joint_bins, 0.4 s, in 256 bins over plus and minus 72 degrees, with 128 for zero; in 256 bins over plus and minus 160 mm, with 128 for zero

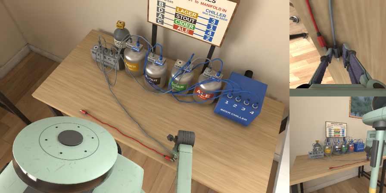R joints 115 93 -82 134 -82 94 -52, 454 -254 800, 0 0 -100, 95 -31 0, 27. Torso joints 574. Base. Camera 65 -249 1950, 47 23 -85, 46 -89 1

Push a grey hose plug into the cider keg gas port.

127 128 128 129 128 128 131 58 128 128 128 128
